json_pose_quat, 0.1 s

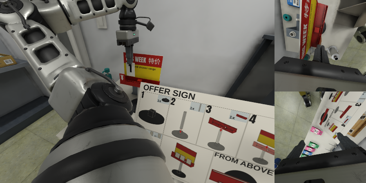R 403 10 354, 0 0 -100, 0 100 0, 110. L 184 507 292, 1 -1 -100, -66 -76 0, 2. Base. Head 71 36. Camera 69 83 433, 27 77 -58, 94 -33 0
{"right": {"position": [0.403, 0.010, 0.354], "rotation": [0.000, 0.000, -1.000, 0.001], "gripper": 0.110}, "left": {"position": [0.184, 0.507, 0.292], "rotation": [0.004, 0.937, -0.350, 0.007], "gripper": 0.002}, "base": [0.000, 0.000, 0.000], "head": [1.231, 0.621]}

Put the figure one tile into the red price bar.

{"right": {"position": [0.403, 0.010, 0.355]}, "left": {"position": [0.181, 0.513, 0.272], "rotation": [0.001, 0.938, -0.347, -0.001], "gripper": 0.000}}
